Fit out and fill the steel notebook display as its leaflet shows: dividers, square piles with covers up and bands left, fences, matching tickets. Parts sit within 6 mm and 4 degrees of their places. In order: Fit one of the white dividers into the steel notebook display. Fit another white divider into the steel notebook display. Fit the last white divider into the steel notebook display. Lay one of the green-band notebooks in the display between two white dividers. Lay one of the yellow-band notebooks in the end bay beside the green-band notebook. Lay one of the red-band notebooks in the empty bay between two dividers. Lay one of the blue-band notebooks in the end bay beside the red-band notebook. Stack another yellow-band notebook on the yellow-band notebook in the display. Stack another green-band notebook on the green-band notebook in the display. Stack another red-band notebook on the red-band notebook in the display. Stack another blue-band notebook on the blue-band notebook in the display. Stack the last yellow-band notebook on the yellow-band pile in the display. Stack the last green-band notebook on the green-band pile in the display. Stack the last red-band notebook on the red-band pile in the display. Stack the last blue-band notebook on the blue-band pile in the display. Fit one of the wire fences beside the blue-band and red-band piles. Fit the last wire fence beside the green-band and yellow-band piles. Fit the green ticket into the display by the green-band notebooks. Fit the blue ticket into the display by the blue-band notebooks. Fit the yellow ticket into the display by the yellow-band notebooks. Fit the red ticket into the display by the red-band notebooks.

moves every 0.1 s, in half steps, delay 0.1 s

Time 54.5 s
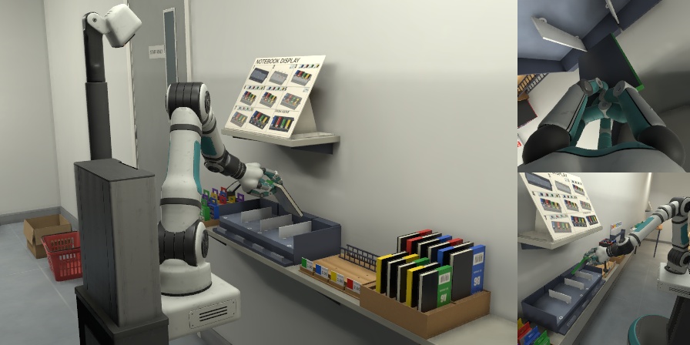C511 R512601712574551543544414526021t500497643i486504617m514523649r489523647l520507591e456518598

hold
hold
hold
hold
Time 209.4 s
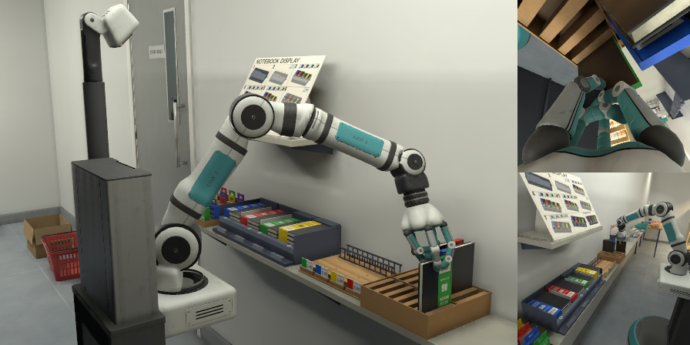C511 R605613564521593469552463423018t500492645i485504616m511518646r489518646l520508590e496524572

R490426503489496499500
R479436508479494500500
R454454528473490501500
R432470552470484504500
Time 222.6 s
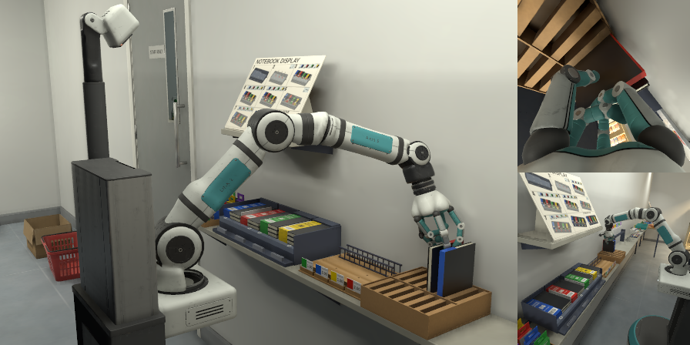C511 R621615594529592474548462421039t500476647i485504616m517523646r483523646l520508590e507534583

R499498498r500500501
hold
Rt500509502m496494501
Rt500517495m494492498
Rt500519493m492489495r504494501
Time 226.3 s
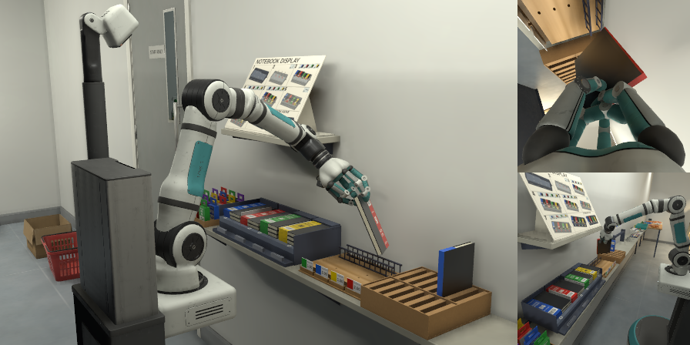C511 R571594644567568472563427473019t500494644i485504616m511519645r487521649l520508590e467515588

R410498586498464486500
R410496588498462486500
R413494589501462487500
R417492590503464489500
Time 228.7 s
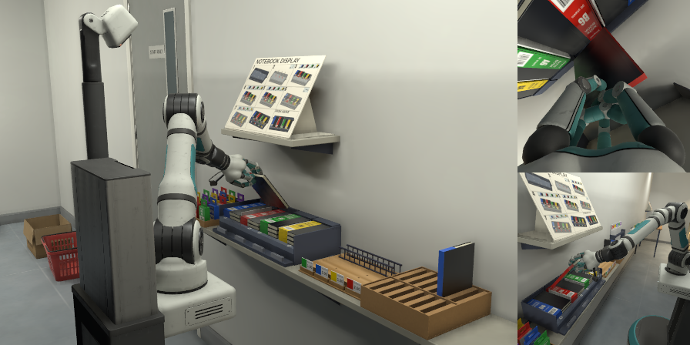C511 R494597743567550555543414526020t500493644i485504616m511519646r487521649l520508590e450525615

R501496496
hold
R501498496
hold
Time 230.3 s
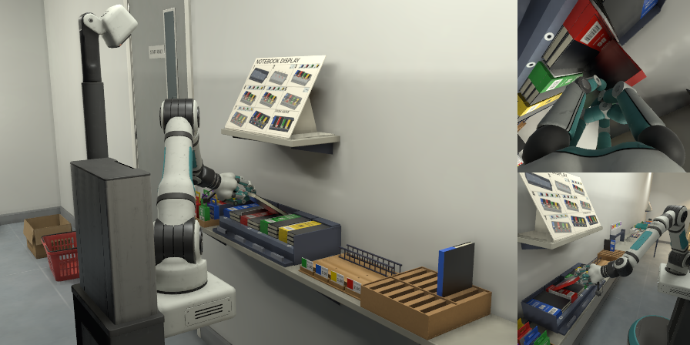C511 R487614739572546552544412516018t500493645i485504616m511517644r487520649l520508590e447529620

R481552485503500497500
R486552487503500495500
R489548491
R492542492501500498500
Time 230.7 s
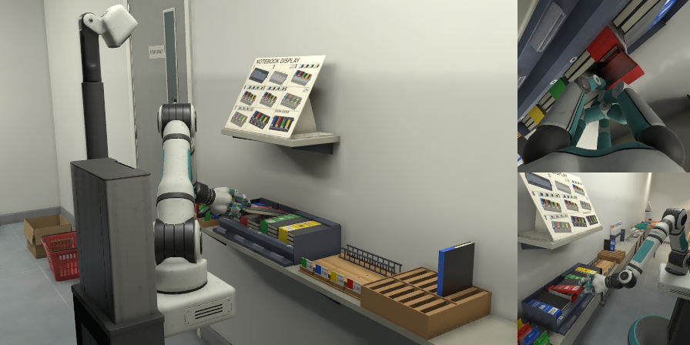C511 R483625736574542553541410514018t500491646i485504616m510516643r487520649l520508590e444532624

R496536493
R498530494
R499516496
hold
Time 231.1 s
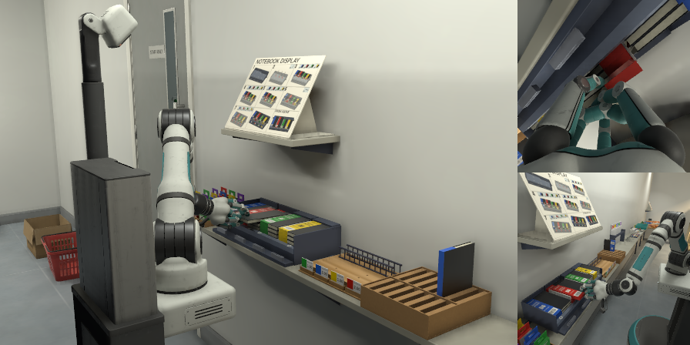C511 R482633735574540554540409513019t500489647i485504616m510516643r488520649l520508590e443536628

R499498498
Rm496489495
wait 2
Rt500488502m504505499r497503500
Rt500487502m505505499r494505499
R499498498499500502500t500487502i498502497m506505499r494504499
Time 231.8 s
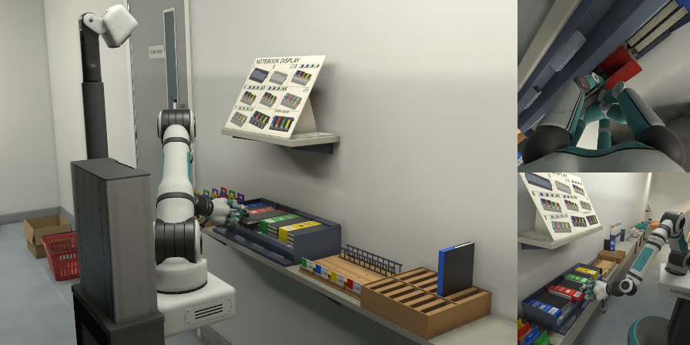C511 R482633736574540554540409513023t500485647i485504616m510516642r487521648l520508590e443537629

R499496498500500500500t500487501m507508503r496503499
Rt500490500m504505504r499500499
Rt500497499m501502503r501499499
Rt500504497m500500502
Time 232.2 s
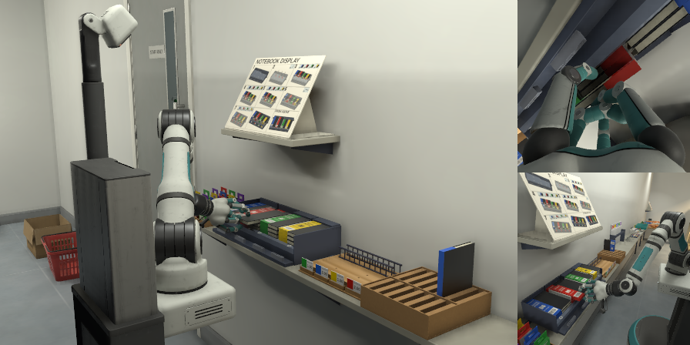C511 R482633736574540554540409513044t500470649i485504616m517524645r483524647l520508590e443537629

Rt500508496
Rt500508496m500500501
Rt500504498
Rt500500501
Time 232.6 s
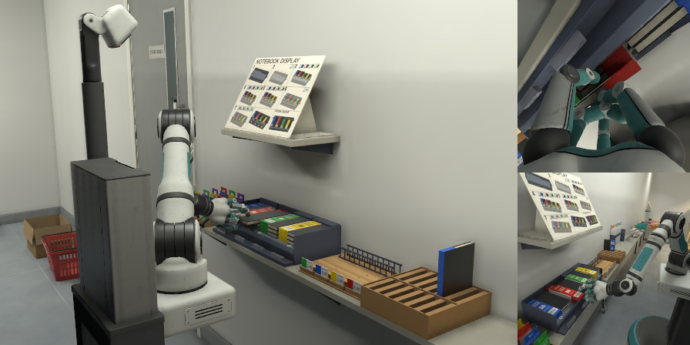C511 R482633736574541554540409513037t500478645i485504616m517523646r483523647l520508590e443537629

Rt500498502
R498498494t500498502
R484500486
R469498480
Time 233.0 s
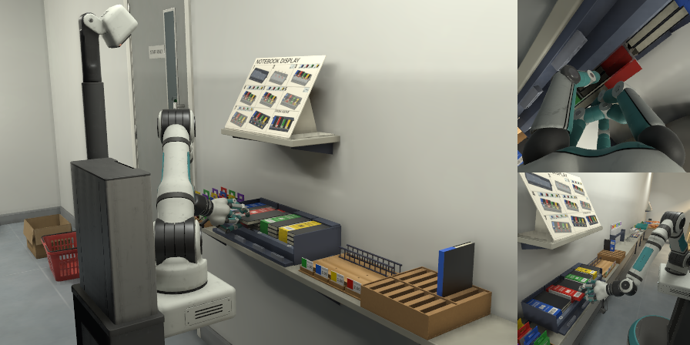C511 R482633735574541554540409513038t500476646i485504616m517523646r483523647l520508590e443536629

R472484481
R487472485
R505472495
R518476505
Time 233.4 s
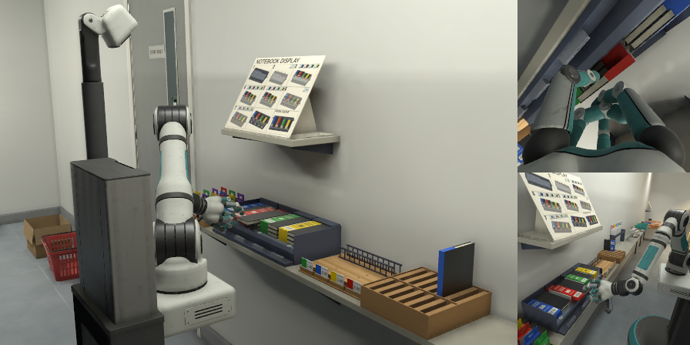C511 R477630732574540554540409513038t500476647i485504616m517523646r483523646l520508590e441534625

R529486513
R535492519
R537498521t500500499
R535498519t500501498
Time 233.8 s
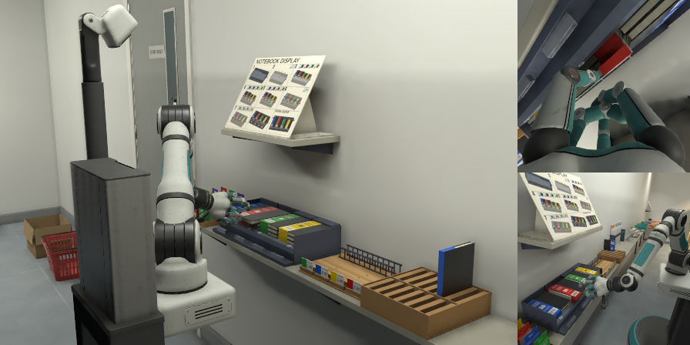C511 R482627735574541553540409513039t500476647i485504616m517523646r483523646l520508590e444533625

R529498515t500502498
R520498511t500503498
R510498506t500503499
Rt500502500
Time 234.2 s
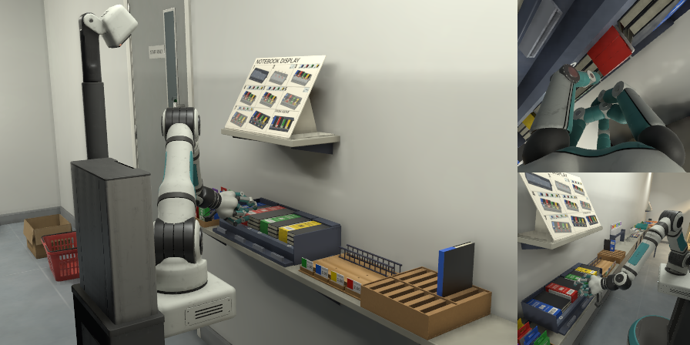C511 R489628739574541553540409513037t500478644i485504616m517523646r483523646l520508590e446535628

Rt500501502
Rt500500503
R499494496t500498503
R481486485502502501500t500497502
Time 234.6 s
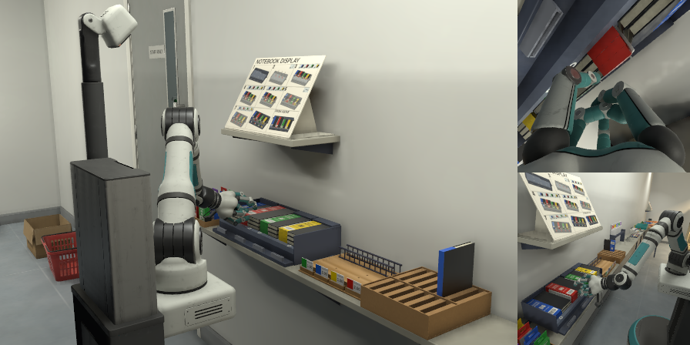C511 R489627739574541554540409514037t500478647i485504616m517523646r483523646l520508590e446535628

R466478468501504504500t500496501
R481474455499510513500t500498499
R516474446498518521500t500500499
R553476431494526524500
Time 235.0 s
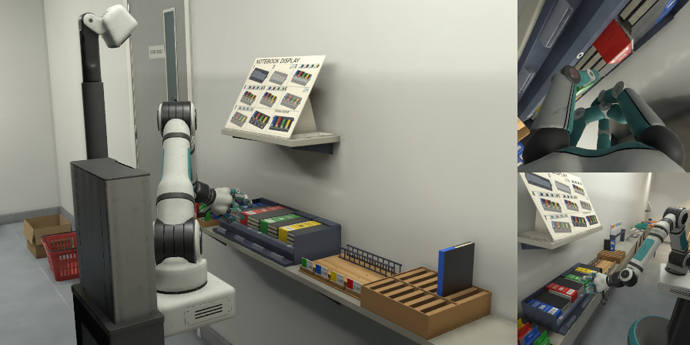C511 R485624733574544551545411512039t500474648i485504616m517523646r483523646l520508590e445531623

R578478416494530524500
R591478410494532524500
R592478408496532522500
R592480408495530518500
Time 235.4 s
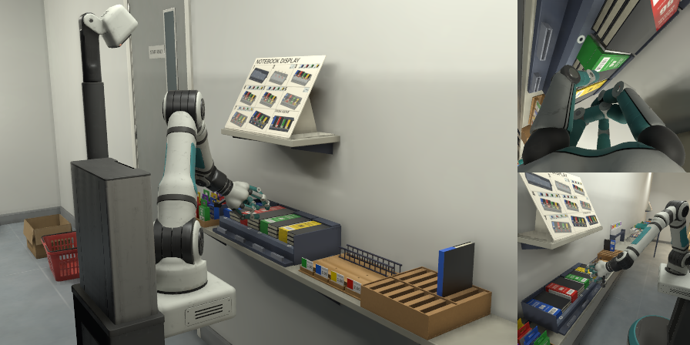C511 R502619713573561531564423501039t500475647i485504616m517523646r483523646l520508590e451523611

R592482408496528516500
R592482408498528515500
R592482406498528515500
R592482406497528513500
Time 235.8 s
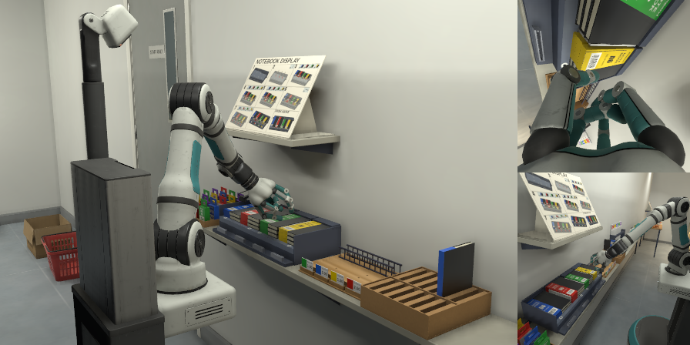C511 R523616692569570515572432488039t500475647i485504616m517523646r483523646l520508590e457518600

R592484406497528513500
R592482406499528513500
R592482406499528511500
R590482406499528511500
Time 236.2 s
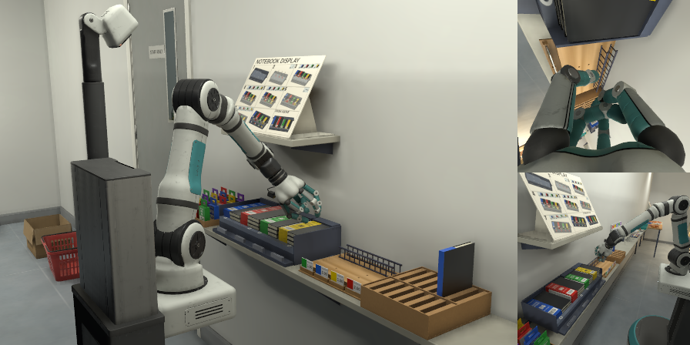C511 R543613671563577501575439473039t500475647i485504616m517523646r483523646l520508590e462516592

R590484406499528511500
R592484406499528511500
R592484406499528511500
R592484408498528509500
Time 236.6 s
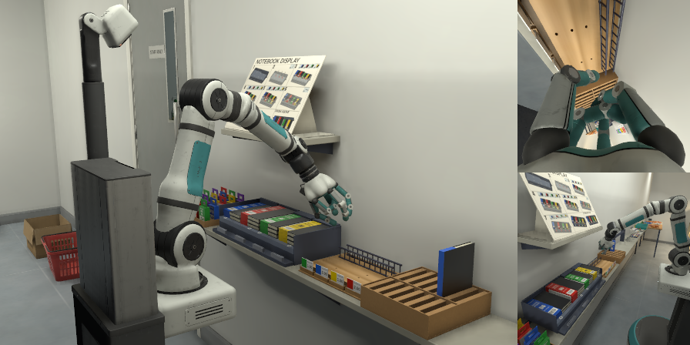C511 R560610653556582489573445460039t500475647i485504616m517523646r483523646l520508590e467515588

R592484408498526509500
R592484406501526510500
R592484406501526510500
R592484406502526508500
